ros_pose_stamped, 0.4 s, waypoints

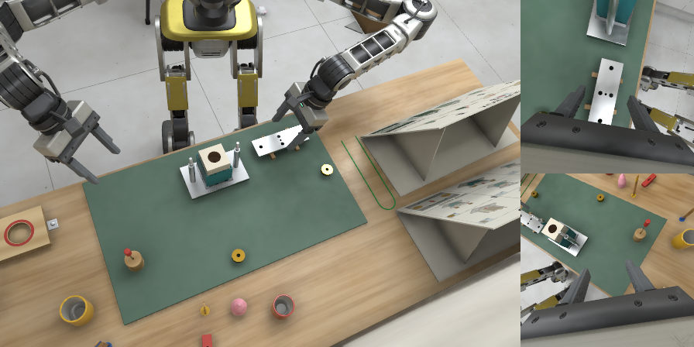R 526 -250 191, 26 46 -85, 87 -50 0, 64. L 398 154 65, 11 -42 -90, -95 -30 2, 76. Base. Camera 949 -64 959, -44 14 -89, 12 99 10
right_pose: {position: {x: 0.5264, y: -0.2499, z: 0.1911}, orientation: {x: -0.833, y: -0.482, z: -0.235, w: 0.137}}
right_gripper: {position: 0.0637}
left_pose: {position: {x: 0.3979, y: 0.1539, z: 0.0647}, orientation: {x: 0.787, y: -0.576, z: 0.173, w: 0.137}}
left_gripper: {position: 0.0758}
base: {forward: 0.0000, left: 0.0000, turn_left: 0.000}

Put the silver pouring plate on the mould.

left_pose: {position: {x: 0.3978, y: 0.1507, z: 0.0457}, orientation: {x: 0.785, y: -0.579, z: 0.176, w: 0.133}}
